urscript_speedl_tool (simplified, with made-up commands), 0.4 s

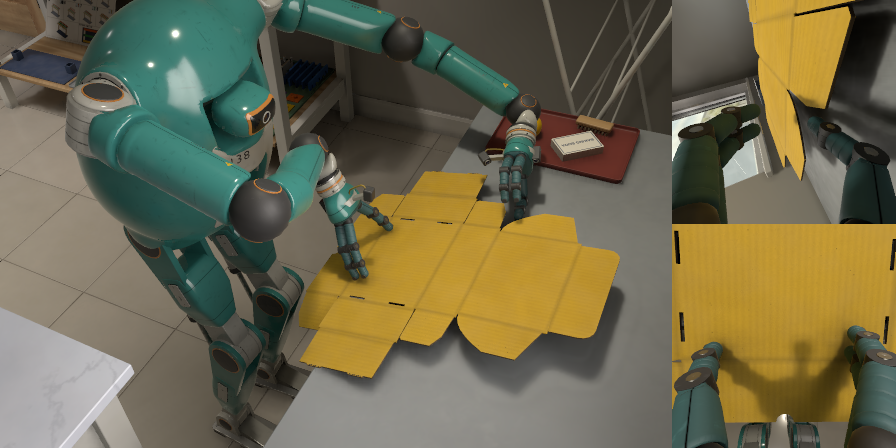R -11 1021 1029, 46 84 -27, -42 -6 -91, 126, tips 0 -76 145, 12 74 147, -12 74 146. L 270 965 1069, -22 28 -93, 33 92 20, 50, tips 0 34 145, 12 -33 146, -12 -33 146. Base. Camera 1835, -6 68 73, 100 8 0

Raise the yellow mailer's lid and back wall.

right: speedl(in_tool([0.000, -0.002, 0.002, 0.00, 0.00, 0.00]), a=5)
right: rq_move(0)
right: set_thumb([0.000, 0.000, 0.000])
right: set_index([0.000, 0.000, 0.000])
right: set_middle([0.000, 0.000, 0.000])
left: speedl(in_tool([0.002, -0.018, 0.132, -0.01, 0.01, 0.01]), a=5)
left: rq_move(153)
left: set_thumb([0.000, 0.000, 0.000])
left: set_index([0.000, 0.000, 0.000])
left: set_middle([0.000, 0.000, 0.000])
set_base([0.000, 0.000, 0.000])
